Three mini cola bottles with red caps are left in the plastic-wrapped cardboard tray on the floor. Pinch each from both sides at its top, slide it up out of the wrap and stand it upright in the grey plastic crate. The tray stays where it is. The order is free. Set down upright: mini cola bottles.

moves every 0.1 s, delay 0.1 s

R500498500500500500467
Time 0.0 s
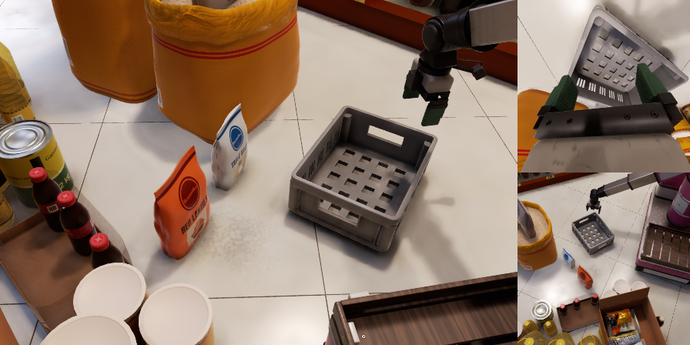C546 R596659455500600500518500402094e603596435

R494497496500502499500
R485495491499506499500
R475493487499508498500
R469492484499508498500
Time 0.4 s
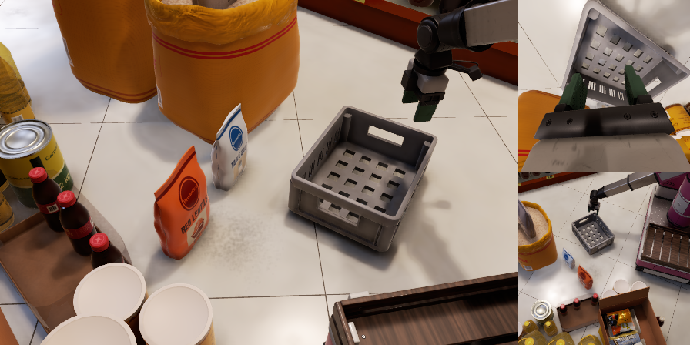C546 R590658452501600499511499401061e598595432

R467492482499508498500
R466492481499509498500
R466491482499509498500
R466491482499508498500
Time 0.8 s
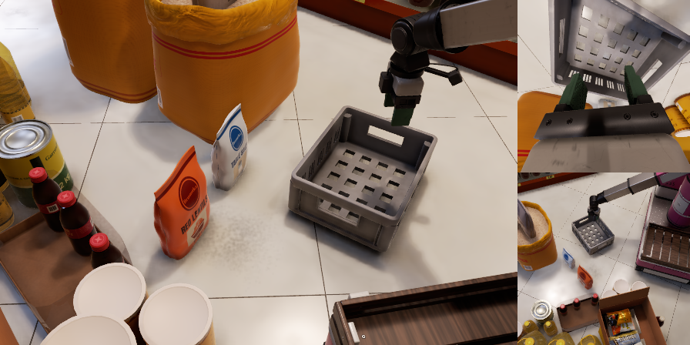C546 R576655444505600497498497400061e584593426

R466492482499508498500
R466493482499508498500
R466493482499508498500
R466493482499508498500
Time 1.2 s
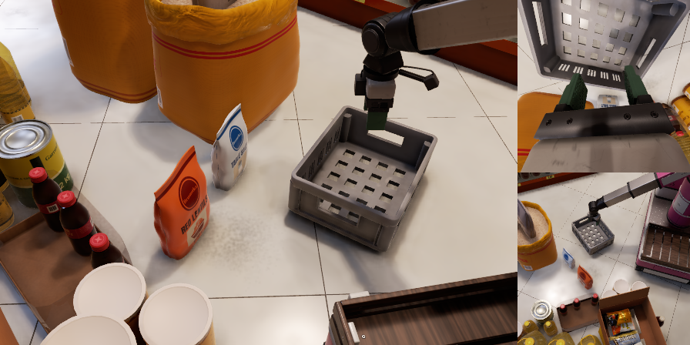C546 R561652436507600495486496401061e569590421

R466493481498509498500
R466493481498509498500
R466494481499508498500
R465494482499508498500
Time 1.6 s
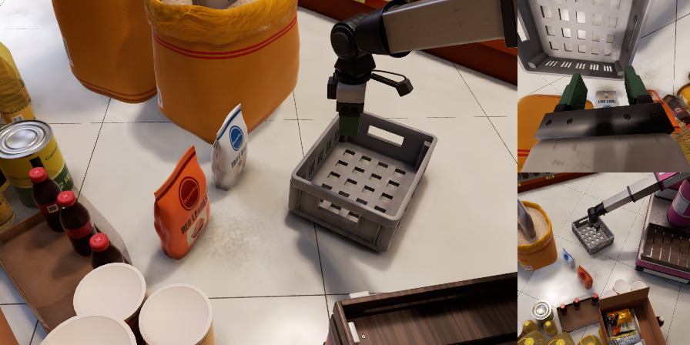C546 R547650428510599492474495404061e555589415

R465494481499508498500
R465494481499509499500
R465495481499509499500
R464495481499508498500
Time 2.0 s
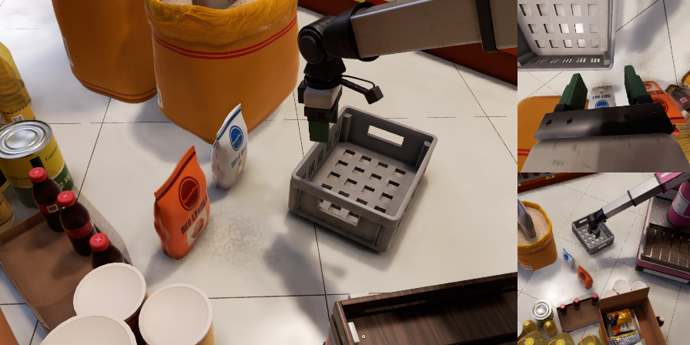C546 R530648420512599489460495408061e541587409

R463495480499508498500
R463495480498508498500
R462496480498508498500
R461496480499509498500
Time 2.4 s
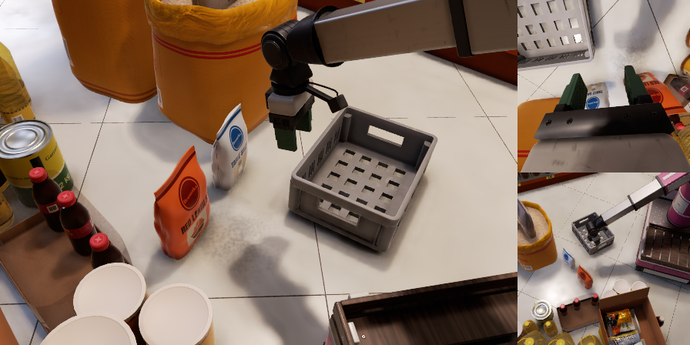C546 R516646412513598486451494413061e526587404

R461496479499509498500
R461496479499508498500
R460497478499508498500
R459497478499509498500
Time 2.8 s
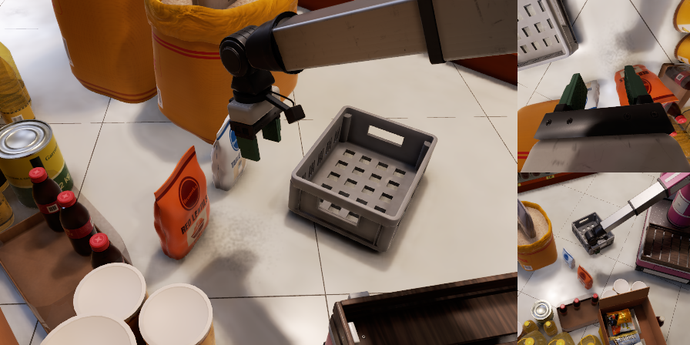C546 R499645403515597483440495420061e510586398

R458497478498509498500
R457497478498508499500
R456498477499508499500
R456499476499508498500
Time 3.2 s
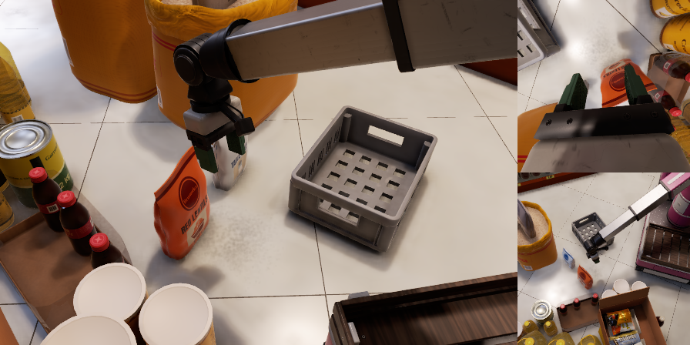C546 R481644394515597479430495428061e492586391

R455499475499509498500
R453499475499509498500
R451499474499508498500
R450499474499508498500
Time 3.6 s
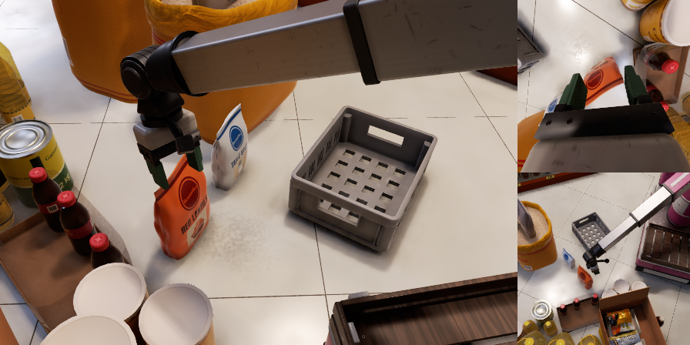C546 R461645383515596476422497438061e473587384

R449502473499508498500
R449505473498508498500
R452512474498509498500
R456519476499509498500
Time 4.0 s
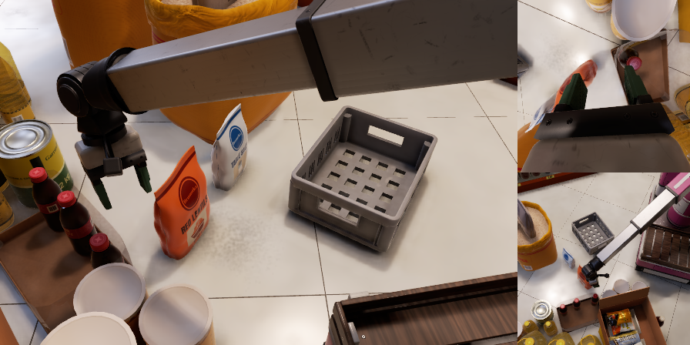C546 R440647372516595472415499448061e453591376

R467524483499509499500
R481526490499508499500
R493519496499506499500
R498508498
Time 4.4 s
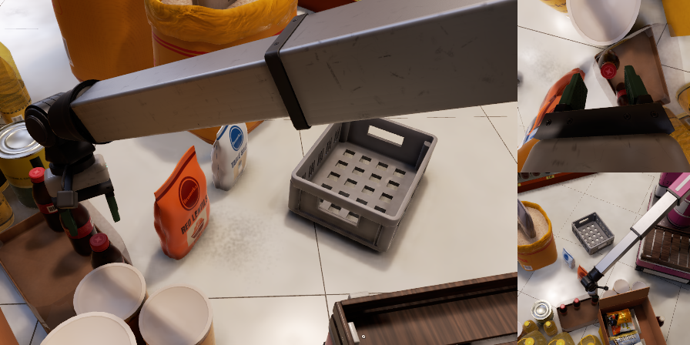C546 R430658367514594469409500458061e444601373

R500500500
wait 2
R500499500
hold
R500498500
hold
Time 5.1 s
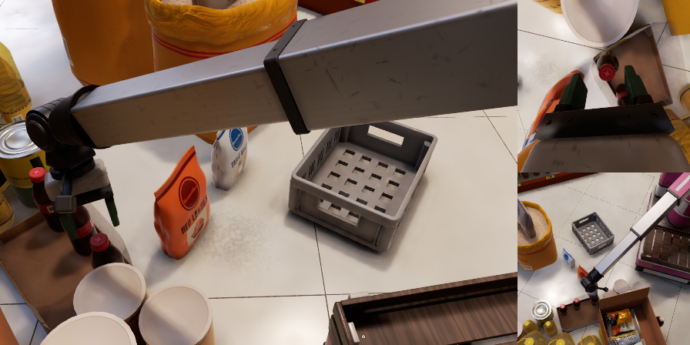C546 R430658367514594469409500458061e444601373

R500498500
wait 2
R499510499
R499522498
R499528498
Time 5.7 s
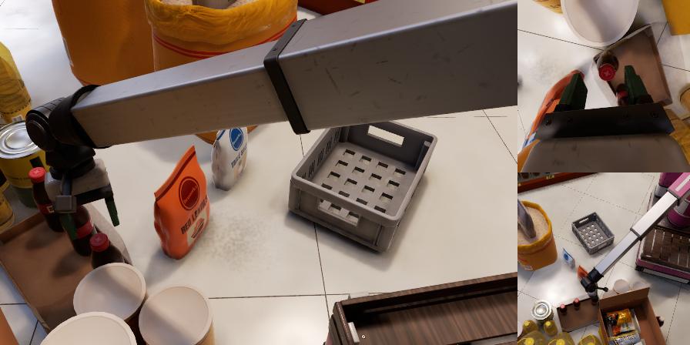C546 R430661366514594469409500458061e444605373

R499527499
R499521500
R500514500500500500467
R501507500
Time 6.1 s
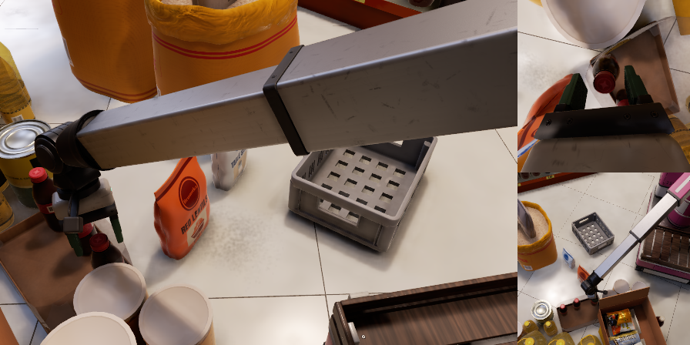C546 R429671366514594469409500458061e443614373

hold
hold
R500499500
hold
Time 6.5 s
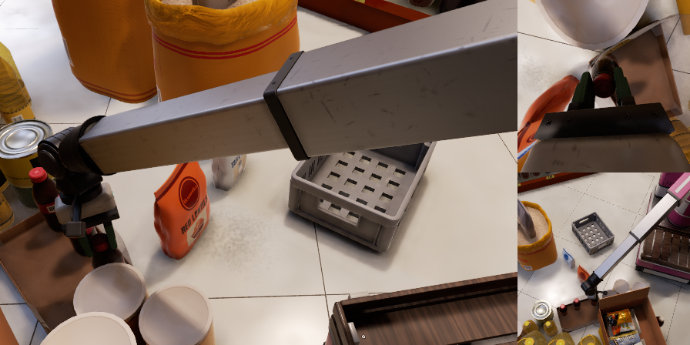C546 R429672366514594469409500458033e443615373

R500499500500500500493
R500499500500500500504
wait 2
R500489500
R500477500
R500464499
R500454500
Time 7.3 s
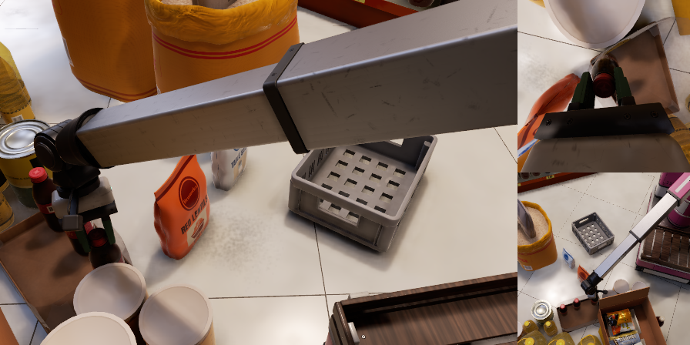C546 R429662366514594469409500458033e443608373

R499445500
R500441500
R499440500
R501441500
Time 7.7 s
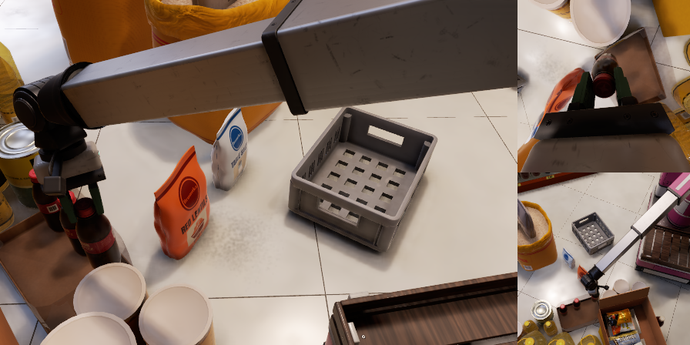C546 R429641366514594469409500458033e444586372

R505441499
R511443499
R525452499500499500500
R538462499
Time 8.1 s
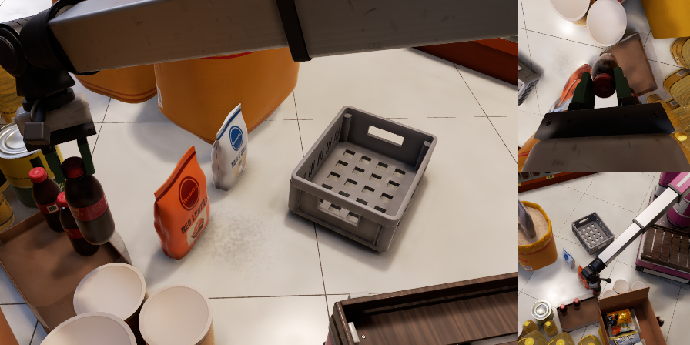C546 R435619366514594469409500458033e450565372

R550478499
R555491501
R557498505500499500500
R556498510
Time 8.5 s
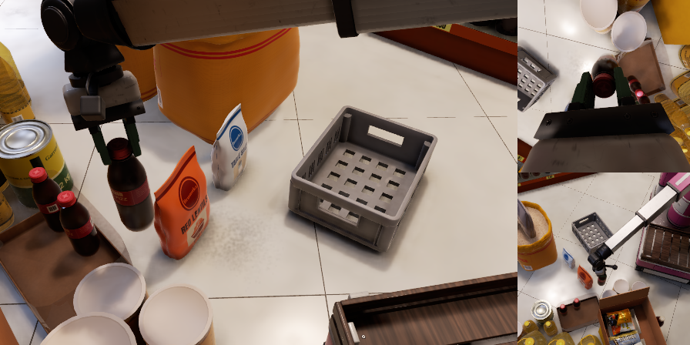C546 R460614367514594469410500457033e472560371

R555498514
R555499517500499499500
R554499520
R553498523
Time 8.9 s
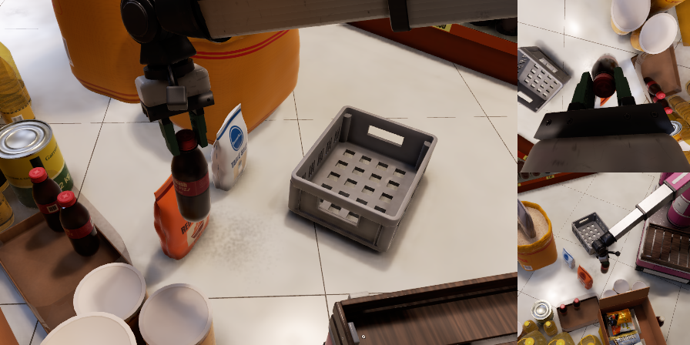C546 R481614374515594469410500456033e494560377

R551498526500499500500
R550499528
R549499529
R549498531501499500500
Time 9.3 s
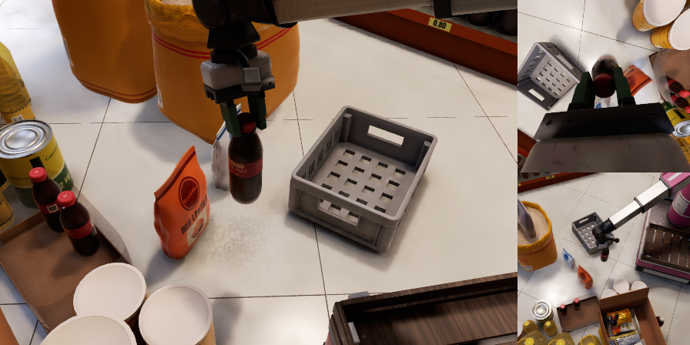C546 R502614385515594469410500456033e514559387

R548498532
R546498533
R545499535500499499500
R545499536
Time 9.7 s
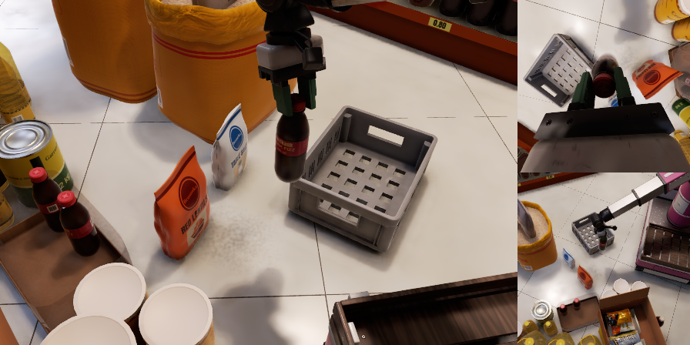C546 R522615400516594470411500454033e532559399

R545499536500499500500
R545499536
R544499536
R544499536500499499500
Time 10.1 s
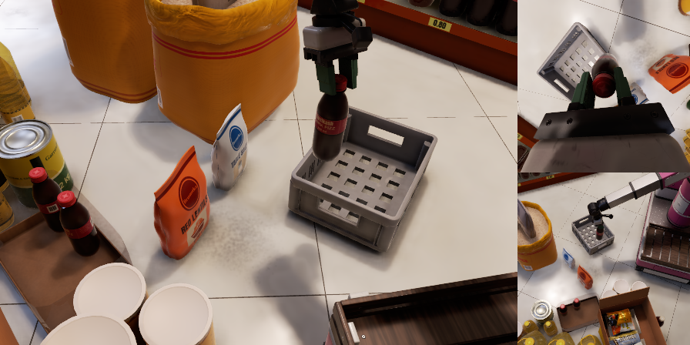C546 R542615415515594469411500454033e549560412

R544499536
R544499536501499500500
R544501536501499500500
R543505536
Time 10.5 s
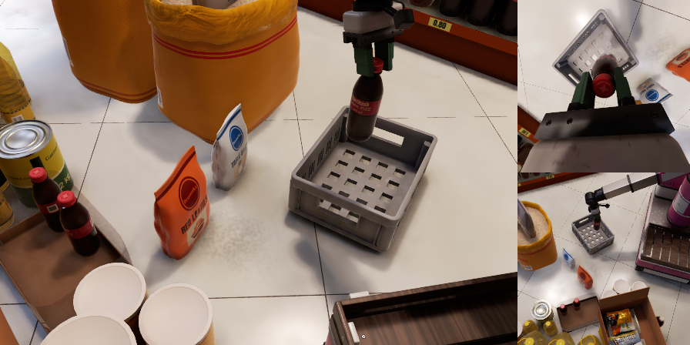C546 R561616430516594470412500453033e566560425

R542511535500499500500
R540517533
R532525526
R522531519500499499500
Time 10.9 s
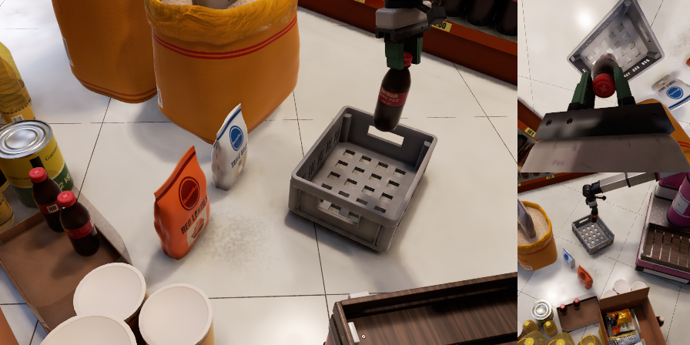C546 R578624444516594470412500452033e580568438

R512531511
R504525504
R501513500
R500503500
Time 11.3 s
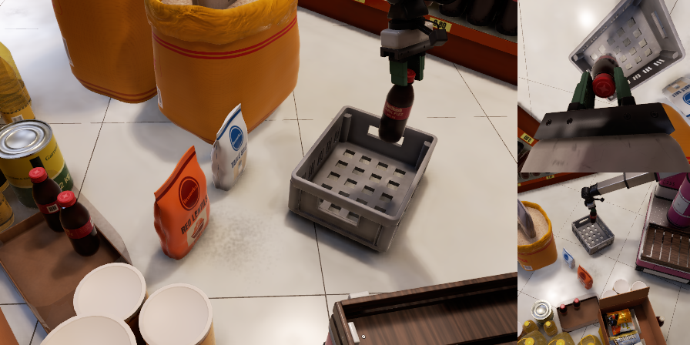C546 R581635447517594470413500451033e582578441

hold
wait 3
R499497499
hold
hold
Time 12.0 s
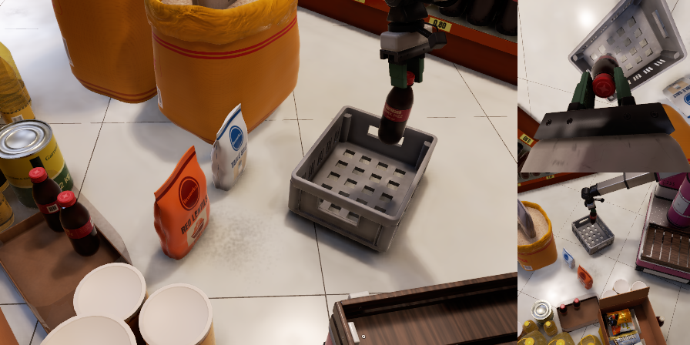C546 R581635447517594470413500451033e582578441

hold
R500512500
R500530500
R500544501
R500549500
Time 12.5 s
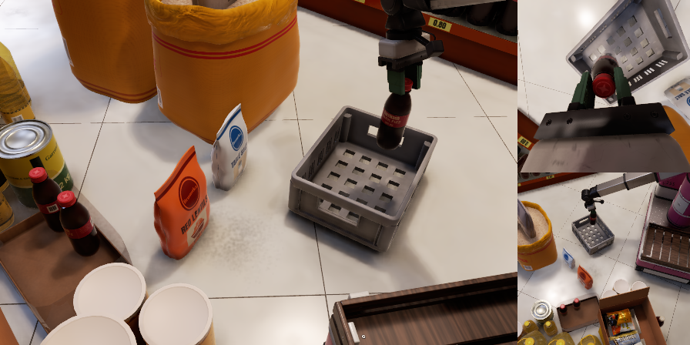C546 R581644447517594470413500451033e582589442

R500549500
R500545500
R500534500
R500521500
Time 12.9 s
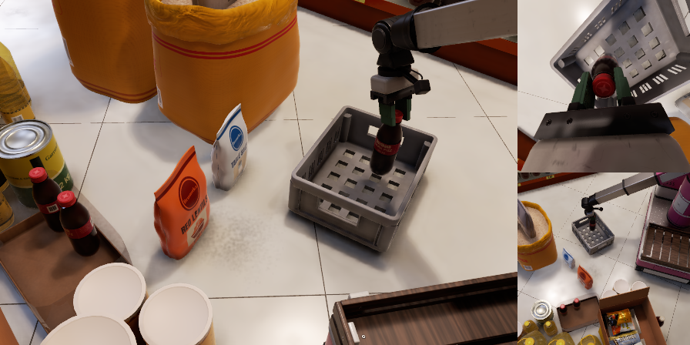C546 R581667447517594470413500451033e582607443

R500510499
R500503500501499500528
R500499500
R500498500500500500500
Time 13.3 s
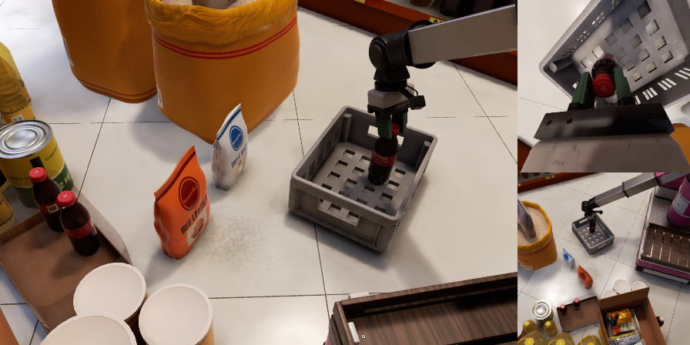C546 R581670447517594471413501450033e582610442

hold
hold
hold
R500483500
R498467499
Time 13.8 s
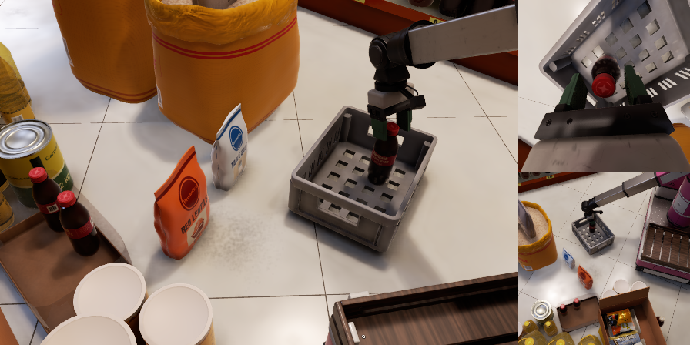C546 R581670447517594470413500451061e582608442

R491456497
R482454494
R471463491
R464476488
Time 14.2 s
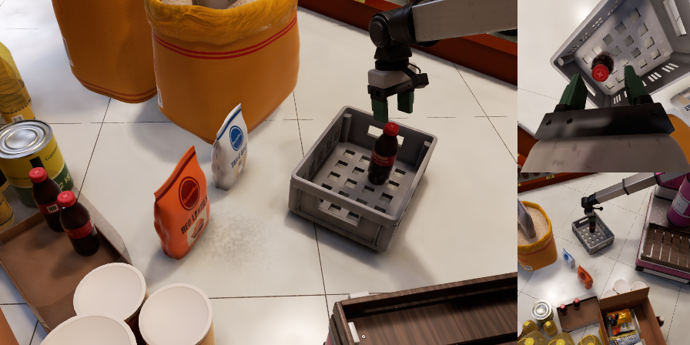C546 R576652445517594470413500451061e576592440

R460487487
R460493487
R459497487
R459498487
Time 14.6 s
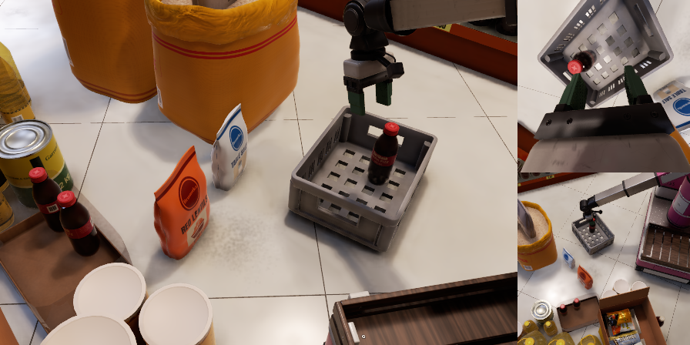C546 R559648440518594471413501451061e560590435

R458498487
R458499487
R458499487
R457499486
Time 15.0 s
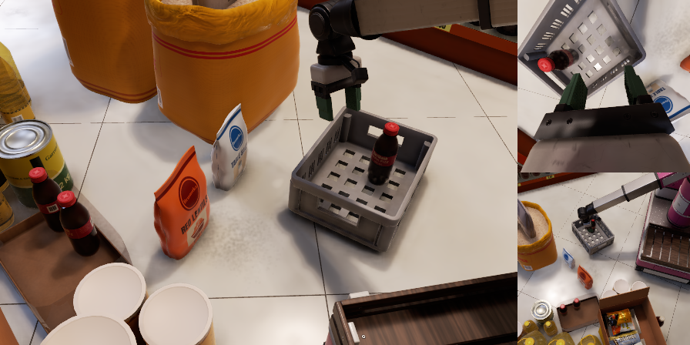C546 R541648434518594470413501451061e544590431

R455499485
R455499486
R455499486
R454499485
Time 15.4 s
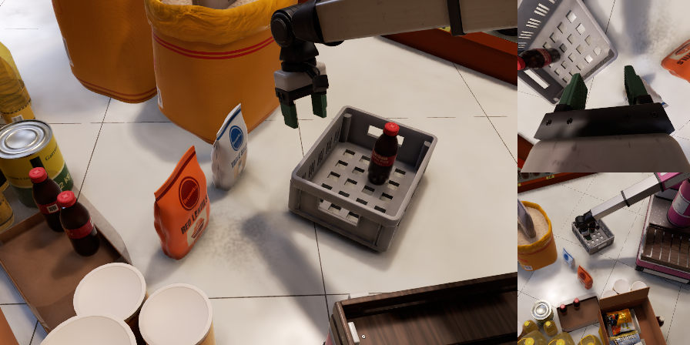C546 R522648429518594470413501451061e526590426

R452499485
R451498485
R450498484
R449499484
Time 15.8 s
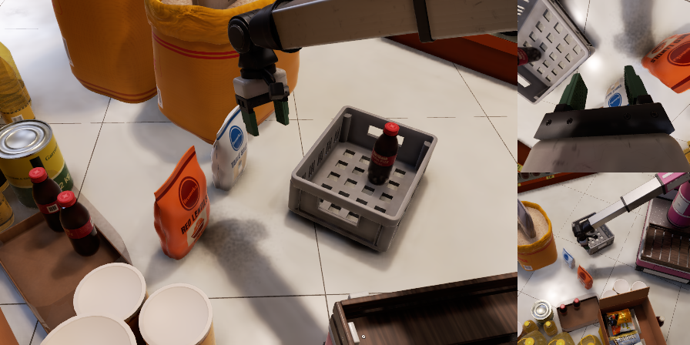C546 R502647422517594471413501451061e507591420

R448499483
R447499483
R446499483
R445499483
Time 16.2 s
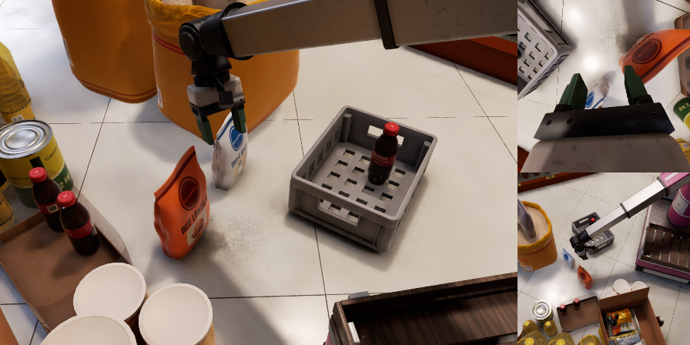C546 R479648415518594470413501451061e486591415

R444499482
R444499482
R445499483
R445499483
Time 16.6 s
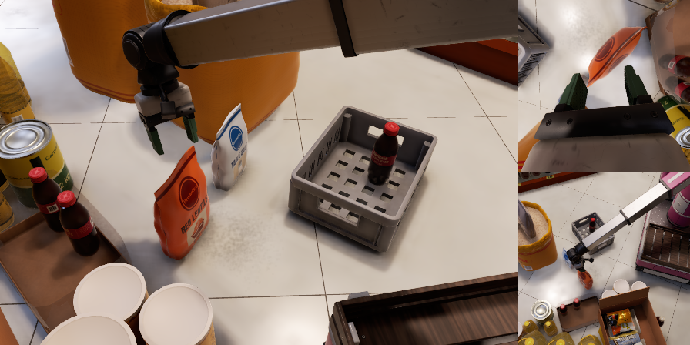C546 R455648408517594470413501451061e463592409

R444499483
R444500482
R445502482
R446504483
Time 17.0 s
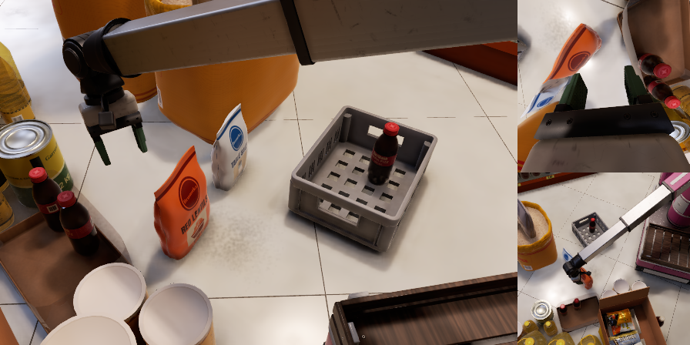C546 R432648400517594470413500451061e441593403

R447509483
R451514484
R463518488
R478519493
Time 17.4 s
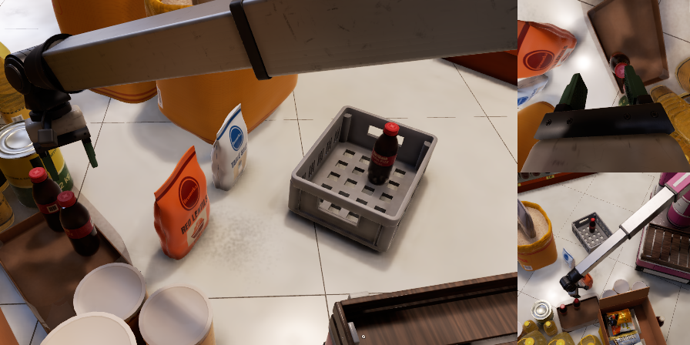C546 R410653394517594470413501451061e421599398

R491513497
hold
R500499500
hold
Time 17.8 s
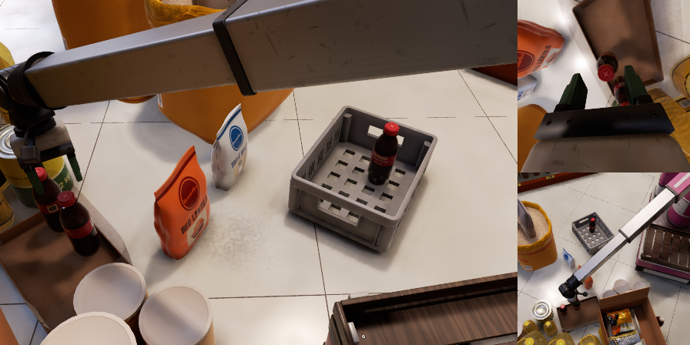C546 R406658393517594470413500451061e419603397

hold
hold
hold
R501499501
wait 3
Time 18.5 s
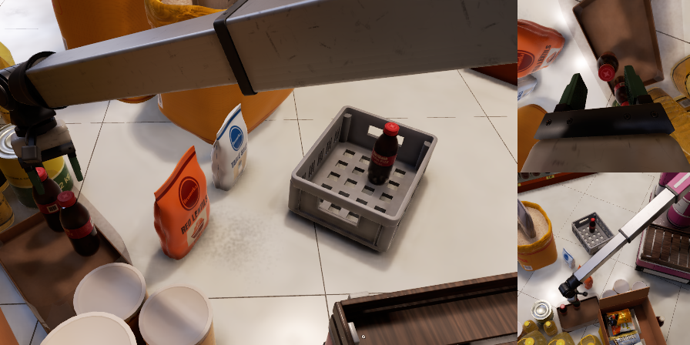C546 R407658393517594470413500451061e419603397

R500510499
R501521499
R501527499
R500525500
